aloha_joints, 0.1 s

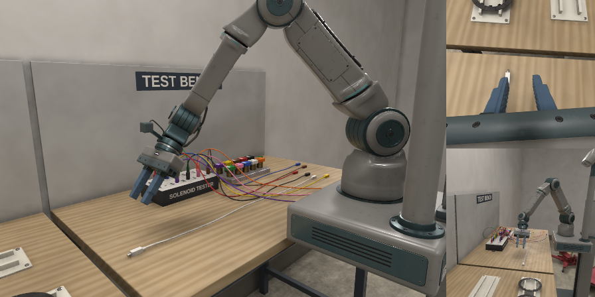R joints -49 35 -12 110 82 36 52, 429 446 124, 0 63 -77, 99 11 9, 34. Torso joints 560. Base. Camera -201 786 377, 70 -69 -20, -70 -71 -1
[-0.849, 0.613, -0.204, 1.926, 1.430, 0.628, 0.906, 0.31, 0.560, 0.000, 0.000, 0.000]

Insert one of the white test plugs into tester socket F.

[-0.774, 0.687, -0.080, 2.019, 1.854, 0.684, 0.531, 0.31, 0.560, 0.000, 0.000, 0.000]
